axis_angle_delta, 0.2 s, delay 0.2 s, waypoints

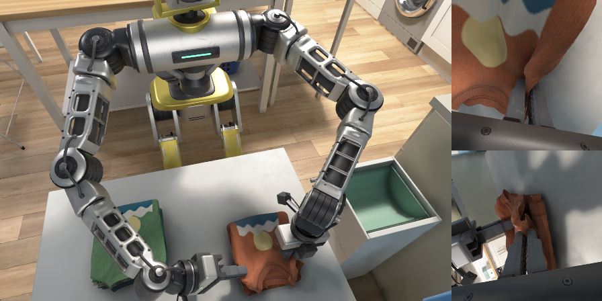R 555 4 744, 0 88 -47, 0 -47 -88, 4. L 539 135 726, 7 -14 -99, 1 99 -14, 7. Base. Camera 727 -79 1439, -60 15 -79, 24 97 1

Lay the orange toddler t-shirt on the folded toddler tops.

right position: 0.0 0.0 0.1; rotation: 0.96 0.00 -0.27 0.2; gripper: 1.5
left position: -0.1 0.0 -0.3; rotation: -0.99 0.16 0.02 2.0; gripper: 0.5
base: 0.0 0.0 0.0
